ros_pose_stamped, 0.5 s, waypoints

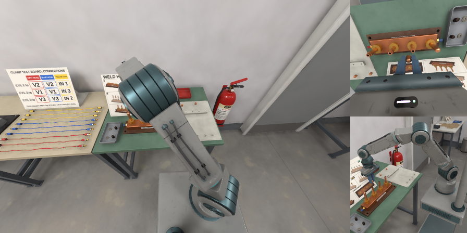R 501 327 183, 0 -1 -100, -2 100 -1, 15. Base. Head -2 50. Camera 1 148 678, 65 -3 -76, -4 -100 0
pose: {position: {x: 0.5006, y: 0.3274, z: 0.1829}, orientation: {x: 0.012, y: -1.000, z: 0.003, w: 0.001}}
gripper: {position: 0.0150}
base: {forward: 0.0000, left: 0.0000, turn_left: 0.000}
head: {pan: -0.043, tilt: 0.866}

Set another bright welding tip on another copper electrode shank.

pose: {position: {x: 0.5030, y: 0.3422, z: 0.1729}, orientation: {x: 0.012, y: -1.000, z: 0.001, w: -0.001}}
gripper: {position: 0.0000}
base: {forward: 0.0001, left: 0.0000, turn_left: -0.001}
head: {pan: -0.041, tilt: 0.866}
